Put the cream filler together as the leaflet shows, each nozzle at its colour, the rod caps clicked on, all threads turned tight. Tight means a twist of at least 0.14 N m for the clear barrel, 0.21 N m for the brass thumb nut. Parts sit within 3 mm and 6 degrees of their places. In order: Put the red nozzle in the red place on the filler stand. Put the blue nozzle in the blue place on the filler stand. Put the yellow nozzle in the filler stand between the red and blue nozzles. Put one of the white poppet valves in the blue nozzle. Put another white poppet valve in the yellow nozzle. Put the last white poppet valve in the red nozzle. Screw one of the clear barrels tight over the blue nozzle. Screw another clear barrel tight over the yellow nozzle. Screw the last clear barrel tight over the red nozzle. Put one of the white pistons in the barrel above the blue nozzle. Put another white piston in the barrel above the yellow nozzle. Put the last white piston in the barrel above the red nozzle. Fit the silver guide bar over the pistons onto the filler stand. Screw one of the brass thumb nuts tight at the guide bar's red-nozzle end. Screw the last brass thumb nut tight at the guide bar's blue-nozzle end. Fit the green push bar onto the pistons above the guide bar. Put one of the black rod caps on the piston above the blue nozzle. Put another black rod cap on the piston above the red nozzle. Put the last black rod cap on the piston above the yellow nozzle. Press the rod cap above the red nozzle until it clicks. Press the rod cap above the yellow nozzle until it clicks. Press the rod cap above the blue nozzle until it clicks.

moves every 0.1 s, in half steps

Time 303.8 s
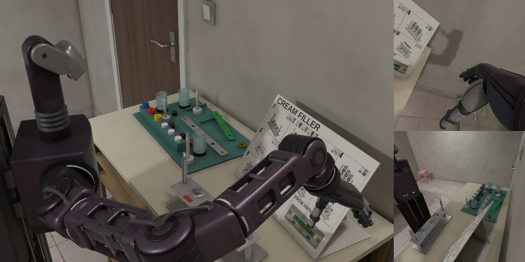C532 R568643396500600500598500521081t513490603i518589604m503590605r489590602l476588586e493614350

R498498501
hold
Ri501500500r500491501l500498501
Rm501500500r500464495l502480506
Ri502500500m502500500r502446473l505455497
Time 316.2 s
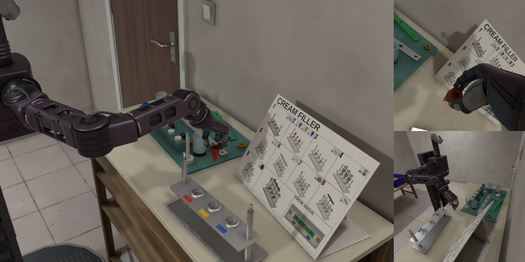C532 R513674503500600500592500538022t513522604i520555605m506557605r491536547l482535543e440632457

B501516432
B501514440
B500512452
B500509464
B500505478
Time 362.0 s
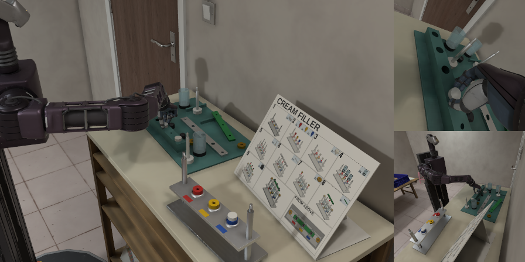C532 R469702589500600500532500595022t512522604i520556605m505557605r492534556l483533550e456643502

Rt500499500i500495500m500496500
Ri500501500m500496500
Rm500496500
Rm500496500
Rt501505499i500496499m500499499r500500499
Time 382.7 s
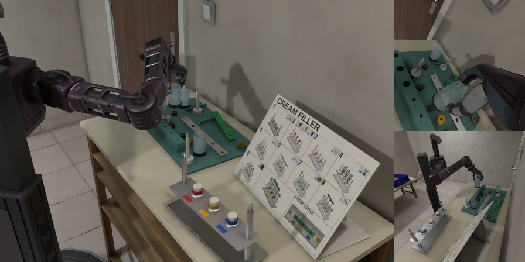C532 R481661582500600501557499582040t513512604i520565605m505565605r492535547l482535543e464638499

R497500504
hold
hold
hold
R497500504
hold
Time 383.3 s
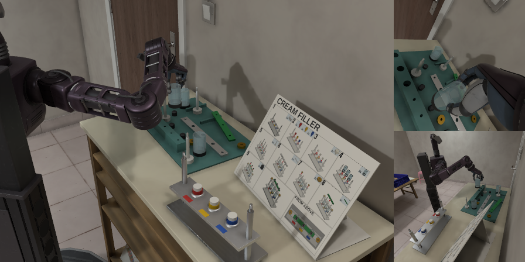C532 R481661583500600500556500583040t513512604i520565605m505565605r492535547l482535543e464638499

R499500503
hold
hold
hold
B497496497
Rt500519496m501490497r499501499 B490487490
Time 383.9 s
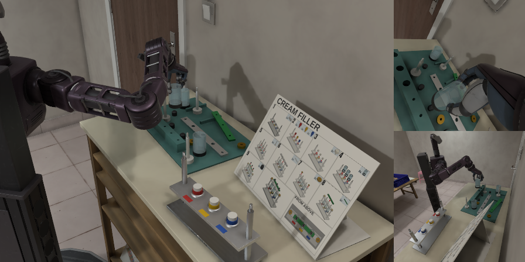C532 R481661582500600500557500582040t513512604i520565605m505565605r492535547l482535543e464638498

B481476480
B473467471
B466459463
B462454460
B460451458
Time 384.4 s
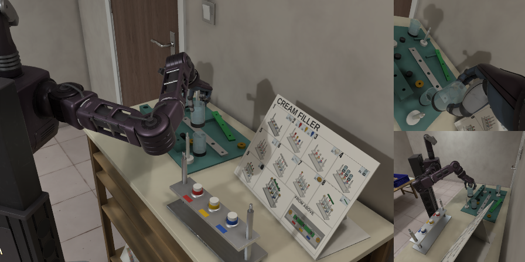C532 R504662544500600500567500575040t512512604i520565605m506565605r491536547l482535543e475638467

B462454460
B465458462
B471465468
B479474476
Rt502519497l500500499 B487484486
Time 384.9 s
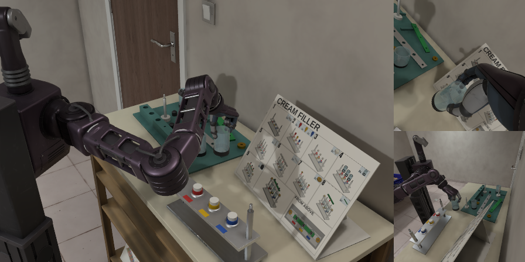C532 R520661506500600501575499566040t512512604i520565605m506565605r491536547l482535543e483638431

hold
hold
hold
hold
hold
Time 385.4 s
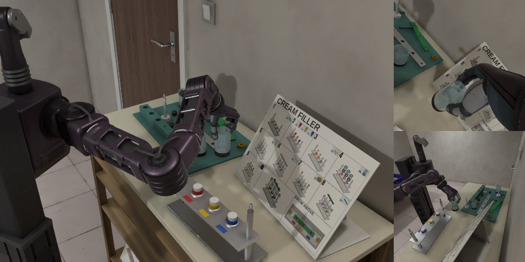C532 R520661506500600500575500566040t512512604i520565605m506565605r491536547l481535542e483638429

hold
hold
hold
R500498458500512500500t503519497
R504496412500524500500
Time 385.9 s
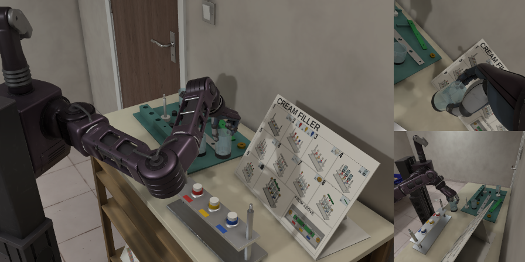C532 R520661504500600500576500565040t512512604i520565605m506565605r491536547l481535542e482638427

R505498380500530500500e410448423
R503502381500530500500e402422429
R503506386497532499500e405438441
R506510386500532500500e418486455
R508514387500530500500
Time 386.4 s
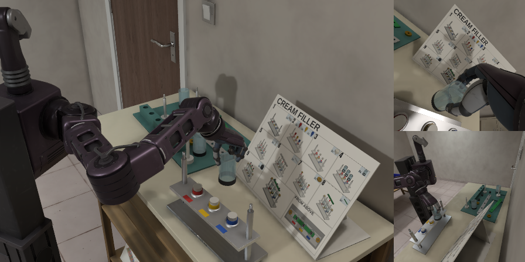C532 R521663474500600500591500542040t514512605i520565605m506564605r491536547l481535542e460628411

R507516386500530500500
R504520387498530501500e439522474
R504524396498530501500e448530479
R502518435t500520497m499491498
R501508475497508499500
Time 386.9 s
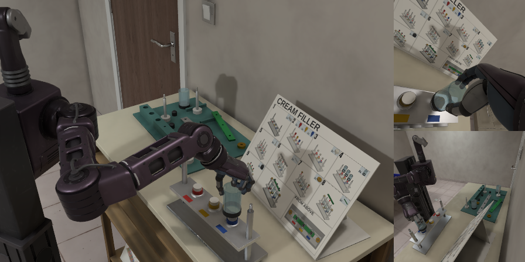C532 R523668448500600500598500520040t513512605i520565606m505564605r491536547l481535542e446633405

R500500500
hold
R500498504500500500500
R499500503
R500502500500504500500
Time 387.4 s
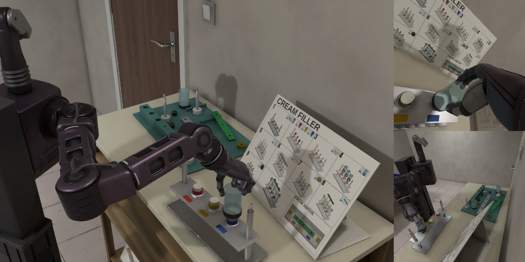C532 R523668448500600500598500519040t513512605i520565606m505565605r491536547l481535542e445633405

R497510499
R498524501500504500500
R497532504
R500532504
R500524504
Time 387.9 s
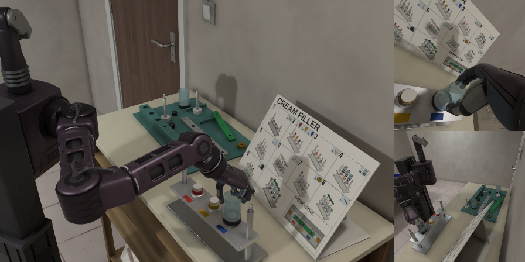C532 R523674447500600500599500517040t513512605i520565606m505565605r491536547l481535542e445634404

R499512503
R497506504500524500500e508500503
R497502504498568501500e527468509
R499500503498604501500e555422527
R500500504500618500500e573384547
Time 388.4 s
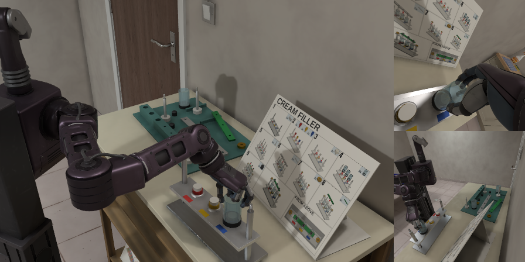C532 R523675448499600500595501469040t512513605i520566606m505565605r491536547l481535542e450628406

R499500503499616498500e586384569
R499500503499610498500e586386587
R499500503500608500500e581392605
R501500502500612500500e579404619
R499500503498616501500e572428623
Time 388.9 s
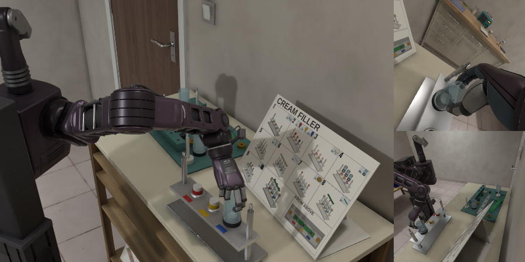C532 R523676448499600501529501404040t512513605i520565606m505565605r491536547l481535542e469600428

R499500503497620499500e567450621
R499500503499620498500e558470612
R499498503500620500500e552486608
R499498503500612500500e547498602
R500500504500586500500e536504585
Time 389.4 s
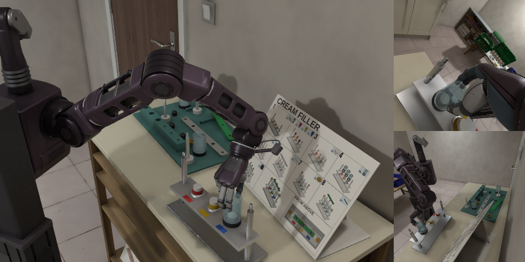C532 R523676448500600500436499423040t511513605i520566606m505566605r491536547l481535542e483593456

R500498504500564500500t503518496i499490498m500489497e528508568
R499498503502552499500e526512568
R497500504500550500500e527518589
R500498504500538500500t501510499i499494500m500494499e528526595
R502498504499520498500t500501500i500499500m500499500
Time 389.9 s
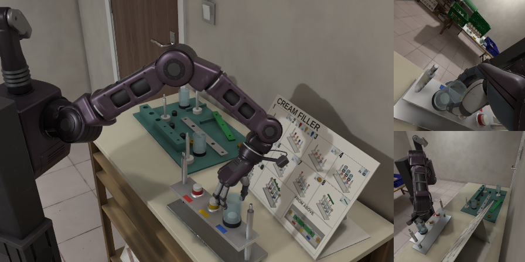C532 R523676448499600499411499454040t513513604i520566605m505566605r491536547l481535542e489596476

R502498504501506497500t499498500i500502500m500502500e507510523
Rt499496500i500502500m500502500
hold
hold
R496500502501478502500
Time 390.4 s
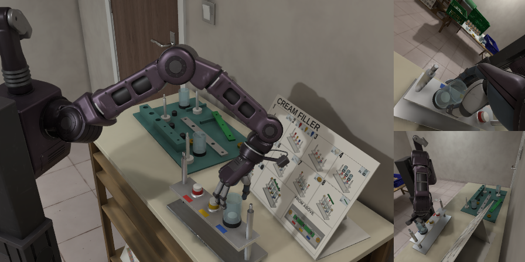C532 R524676448501600500410500456048t512510605i521571606m505570606r491536547l481535542e490597479

R496500500501432502500
R496498500500392500500
R496496500498376501500e452436492
R496496500498374501500i500499500e446438444
R497500499500372500500t500499500m500499500r500500501l500500501e443446403
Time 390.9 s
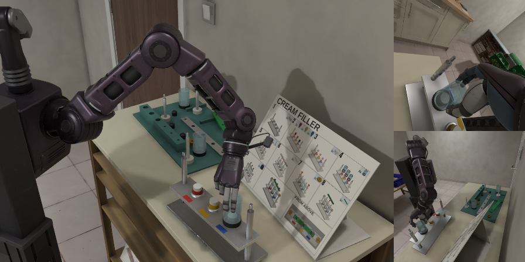C532 R523676448499600500471499404047t512510605i520570606m505570606r491536547l481535542e481585478

R499500498502372499500r500499504l501498502e440462380
R500498500500372500500t501500500r500499503l501499504e437484355
R499498503499372498500r500498505l500499503e431512333
R501500502499370498500r500500503l500500505e427522353
R502500499501372497500r500501503
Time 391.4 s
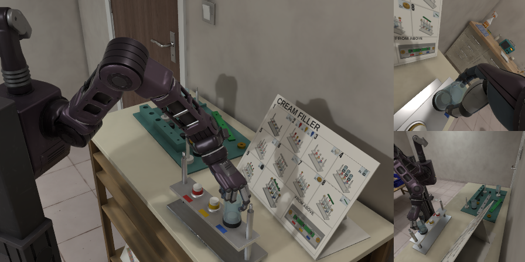C532 R523676448499600500580501440047t512510605i520569606m505569606r491535552l482533548e465582443

R501498502499374498500r500500502
R499498503499374498500
R501498502499372498500
R503498501499374498500r500500501
R501498502499372498500r500500501e545508525
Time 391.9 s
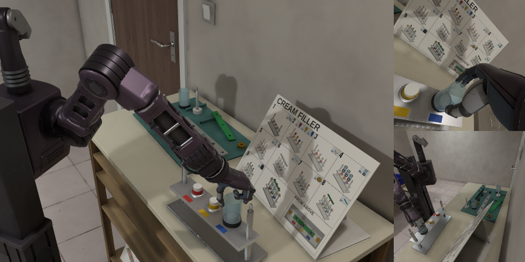C532 R523676448500600500595500533048t513509605i520569606m505569606r491534554l482533549e457583436

R499498503500372500500e567518534
R499498503500372500500t499501500r500499501e588530549
R499498503500394500500t499505500i500496500m500494500e581534550
R500500504500438500500t500505500
R498498505500478500500t500505500i500495500m500494500
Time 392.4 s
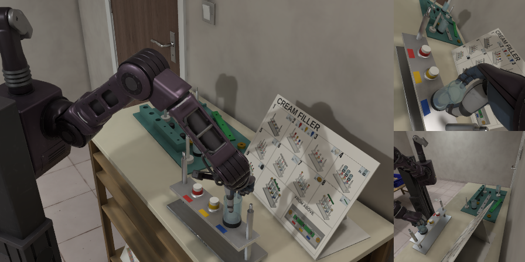C532 R524676448500600499531500595042t513511605i520567606m505565606r491534555l482533549e473588445

Rt500502499i499498499m500499499
Rt500510499i499496499m500496498r500500499
Rt501517497i499493498m500492497r500500497l501500498
Rt501519497i499491499m500491498
Rt502520497m500491498
Ri500491499r500500498l501500498
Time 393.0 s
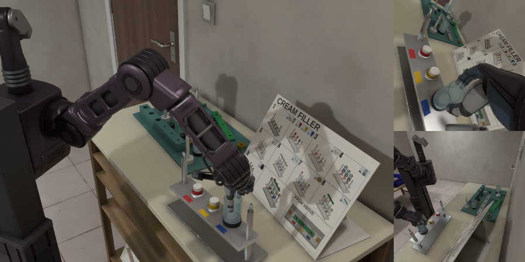C532 R523676448500600500530500595040t512512604i520565605m505564605r491534553l482533547e473588445

R497498504500522500500r500500498
R499498503502566499500r500500498l500500498
R499498503502608499500
R500498504502628499500r500500498l500500498
R500498504500616500500
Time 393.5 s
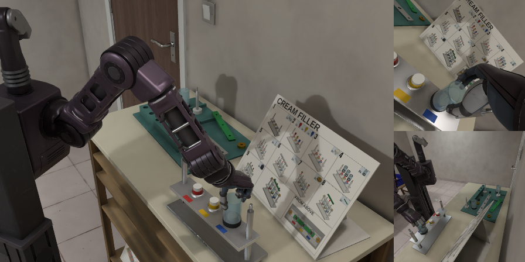C532 R524676448501600500579499561040t512511605i521564605m505563605r492533550l482533545e466582445

R497498504501586502500
R497500504501558502500r500501498l500501499
R495500504501546502500e439558383
R495500504500542500500
R498500505500542500500t505520496i498492499r500501499l500501499
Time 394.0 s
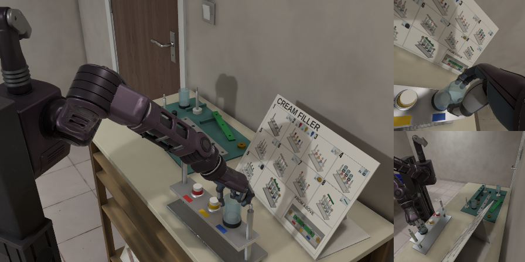C532 R523676447499600501599501511040t511513605i521565605m505565605r492534548l482534544e452588426

R498500505498556501500
R501500506498586501500e525538483
R501500506499610498500
R501500506499624498500
R501500506500628500500t504519496m500490497r500501500e587490571
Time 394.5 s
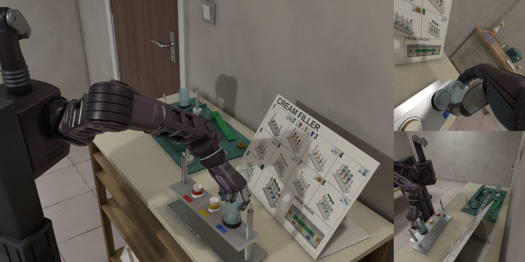C532 R523676447500600501574501432040t512513605i520566605m505565605r492535547l482535543e460596424

R503500505498630501500e588462611
R502498504498630501500e584452639
R503498505497632499500e576466641
R503500505499630498500e568488632
R502500504499630498500e560512616
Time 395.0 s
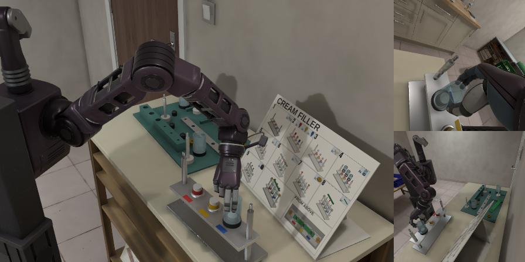C532 R523676448499600500472500404040t512513604i519566605m505564605r492536547l482535543e478588454

R504498505500618500500e551524593
R504498505500590500500e538528566
R504498503501566497500e529526542
R503498501501552497500e520524524
R503498501500550500500e522526532
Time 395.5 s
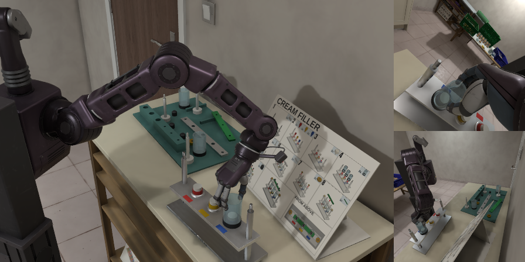C532 R523676448500600500421500439040t513513604i520566605m505565605r492536547l482535543e487593469

R503500501500544500500t501512498i500493499m500493498e527530560
R504498503499528498500t500503500i500498500m500498500e520522555
Rt500499500i500502500m500502500
Rt500496500i499503500m500503500
hold
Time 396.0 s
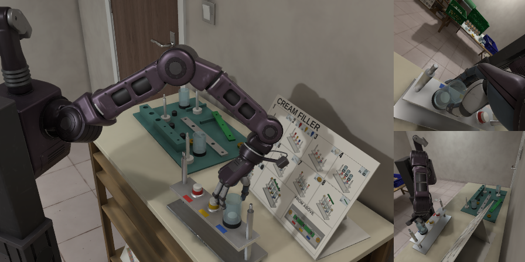C532 R523676448500600500410500457046t512511604i519570606m504569605r492536547l482535543e490597478

R500500500i500501500
R498500501500484500500
R497500499500442500500m500499500
R497498499499400498500
R496496500500378500500i500499500e454440502
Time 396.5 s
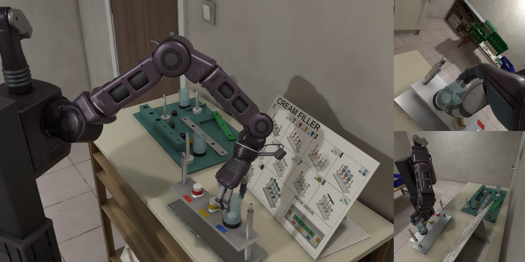C532 R523676448500600500438500422048t512510604i520571606m504569605r492536547l482535543e487592481

R496496502498372501500i500498500e447438454
R497498499500372500500e443446410
R499500498500372500500r500500501l500500501e441462382
R499500498500372500500e438484357
R501500502499370498500l500499503e434504348
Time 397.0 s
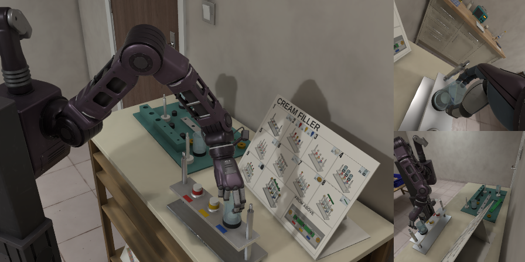C532 R523676448499600500542501409047t512510604i520569606m504569605r492536548l481535544e473580459

R501498502501372497500m501500500r500497503l501498504e432510373
R501498502499372498500r500498505l500499503
R501498502499372498500r500500504
R499498503499372498500r500500503l500500501
R500498500499372498500r500500503l501499503
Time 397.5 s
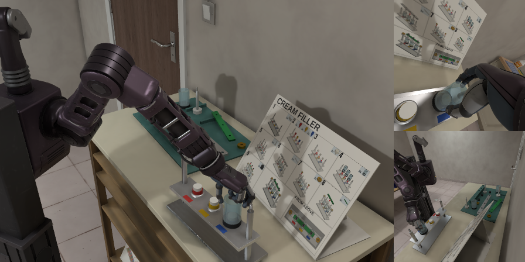C532 R523676448499600500600501496047t512509604i520569606m505569605r492534553l482534547e458582436

R500498500499372498500
R501498502500374500500t500501500l500500501e536510516
R500500504500372500500e565516538
R500498504500370500500l500500501e587526552
R500498504500386500500t500505500i500495500m500495500e586534554
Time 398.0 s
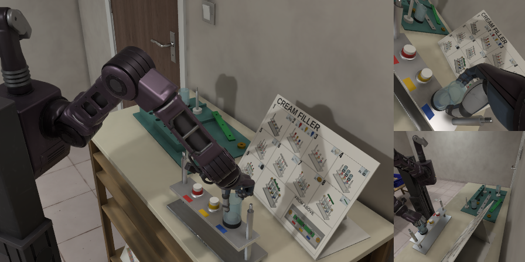C532 R524676447500600499549501587046t513510604i520569606m505569605r492534555l482533550e467586441

R498498505502430499500
R496500506502472499500t500505500i500495500m500495500
R495498504t500501500i500499500m500499500
Rt501509499i500497499m500497499l500500499
Rt502516498i500493499m500493498r500500498l500500498
Rt502520496i499491498m500491497l501500498
Rt502519497i499491499r500500497l501500498
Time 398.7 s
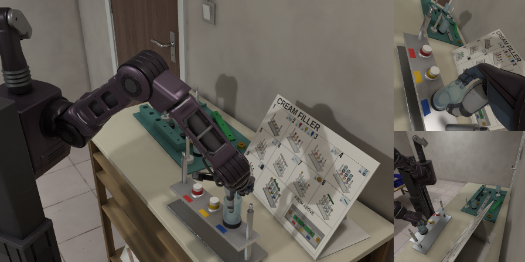C532 R524676448500600500530500595040t512512604i520566605m505565605r492534554l482533549e473589445

R497498504500534500500t502520497i499490499m500491498l501500498e493486508
R500498504500582500500r500500498
R499498503500616500500r500500498l500500498
R499498503502628499500i499492499r500500498l500500498
R497498504502606499500
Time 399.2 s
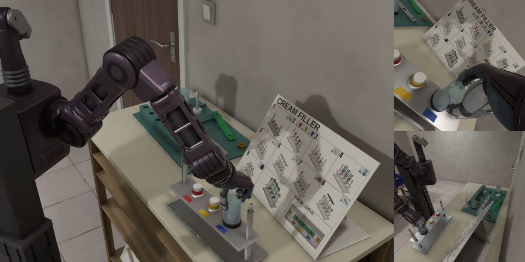C532 R524676448501600500583500556040t511511605i520564606m505563605r492534551l482533546e465581445

R497500504501574502500t504521496r500500498l500500498
R497500504501550502500e443536403
R495500504501540502500
R495500504500540500500t505520496r499501499l500501499
R498500505500540500500
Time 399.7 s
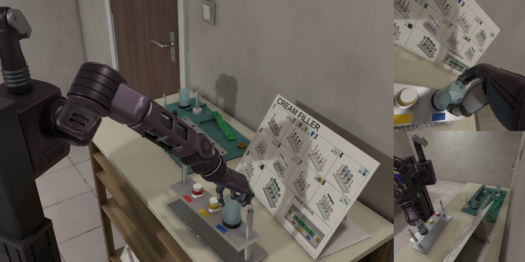C532 R523676447499600500599501510040t512513604i520566606m505565605r492534549l482533544e452589425

R499500507498556501500i499489498m500490497
R500502509500584500500e527538487
R501500506500610500500r500501499l500501499e554532505
R501500506499624498500e577514536
R501500506498628501500e589490570
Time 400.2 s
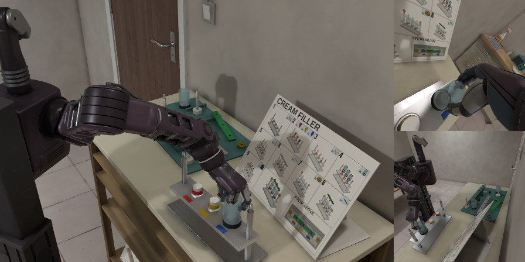C532 R523676447499600501580501441040t513512604i520565605m505564605r491535548l482535543e460596424

R502498508498630501500e589464608
R503498505498630501500e584454635
R503500505497630499500e575462648
R503500505499628498500e566486633
R504498505499628498500e559510618
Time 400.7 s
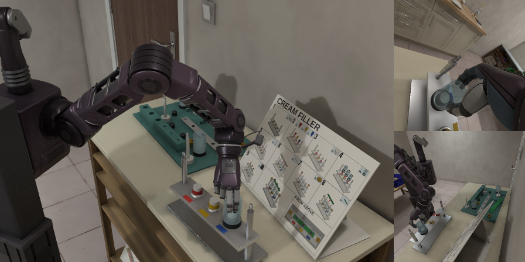C532 R523677447499600500494500400040t512512604i520565605m505564605r492535547l482535543e478588454

R504498505499618498500e554524598
R504498505499592498500e540528570
R504498505501570497500e530528539
R505498502501558497500e523528525
R503500501500556500500t503518497i499490499r500501500e525530543
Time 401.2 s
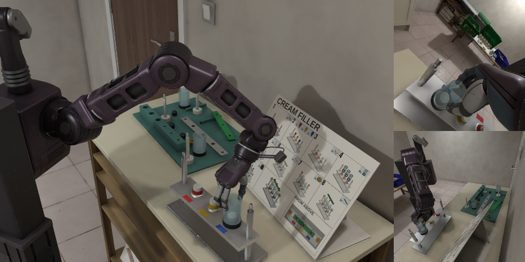C532 R523677448500600500419500441040t513513604i520566605m505565605r492535547l482535543e487594470

R503500501499540498500t502508499i500495499m500495499e523526553
R505498502499520498500t500499500i500501500m500501500r500499500
Rt500498500i500502500m500502500r500499500
Rt500496500i500502500m500502500
Rt500497500
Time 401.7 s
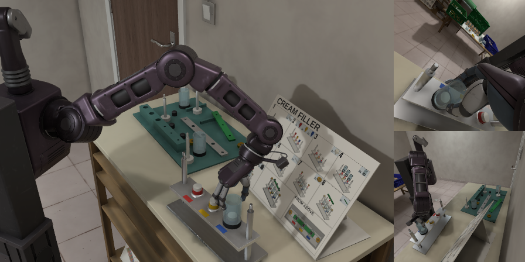C532 R523677448500600500410500456045t513511604i520569605m505568605r492535547l482535543e490597476

hold
R498500501500470500500
R497500499499424498500e479468530
R498498501499388498500
R496496502498374501500i500499500e453440494
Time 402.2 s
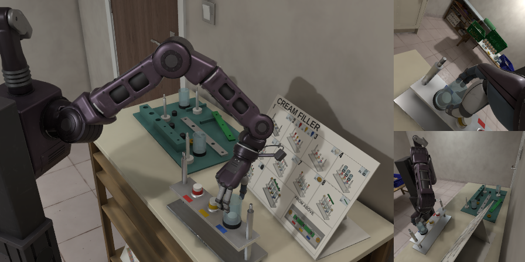C532 R523677448500600500436500423048t513509604i520570605m505569605r492535547l482535543e486591481

R496496500498370501500e446440439
R499498498500372500500m500498499e444452398
R499500498500372500500m500499500e441470373
R500500500500372500500e438494348
R501500502499372498500r500500502l500500501e433512346
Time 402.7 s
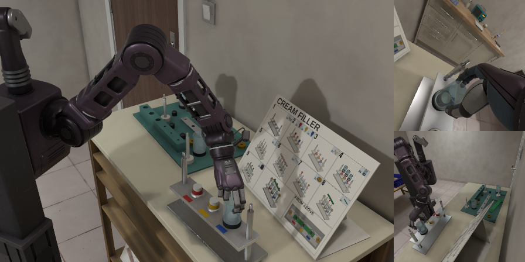C532 R523677448499600500540501408047t513509604i520569605m505568605r492535547l482535543e472581456

R501498502501372497500r500499503
R501498502499372498500l500498504
R499498503499372498500t500501500l500499503
R499500503499374498500r500501503
R500498500499372498500r500500503l501499502
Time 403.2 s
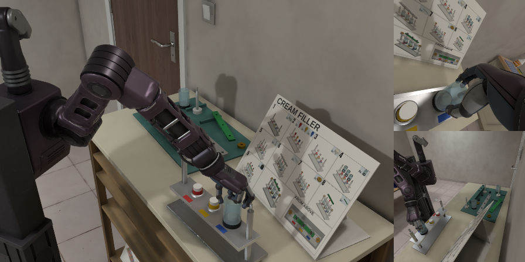C532 R523677448500600500600500494047t513510604i520569605m505568605r492534551l481534546e457583435

R500498500500374500500r500500503l501499503e518506505
R499498503500372500500e549510528
R502498504500372500500r500500502e575518546
R503498505499370498500t500502500i500499500m500499500r500500502l500500501e591530556
R498498505500402500500t500505500i500495500m500495500l500500501e574532544
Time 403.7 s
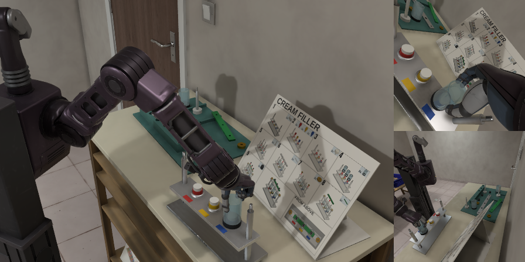C532 R524677447500600499552501586046t513510604i520569605m505568605r492534555l482532549e469586442

R496500506503446501500t500505500m500495500
Rt499500500i500495500m500495500e519510511
R497498504t500505500i500499500m500499500
R497498504500500500500t501513499i499496500m500496499r500500498l500501499
Rt502520497i499493499m500493498l501500498
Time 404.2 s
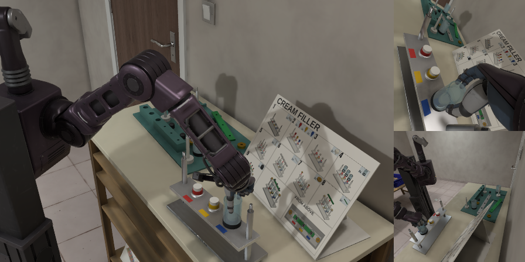C532 R524677448500600500530500595042t512511605i520566605m505565606r492534555l482533550e474589445

Rt502520496i499492498m500492497r500500497
R497498504500510500500t502520496i499490498m500490497l501500498
R498498505500544500500r500500498l500500498
R497498504500580500500r500500498l500500498
R497498504500600500500i499491499r500500498l500500498
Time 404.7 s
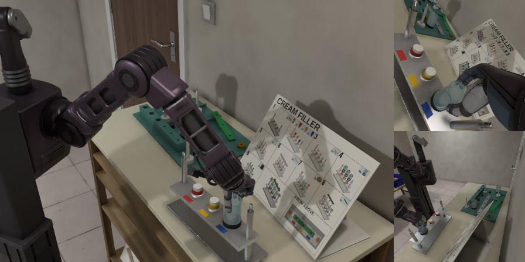C532 R523677448500600500553500585040t512512604i520565605m505564605r492534552l482533547e471585446

R499498503500600500500
R499498503500578500500r500500498l500501498
R497498504500554500500
R500498504500540500500
R500498504499538498500t504520497r500501498l500501499
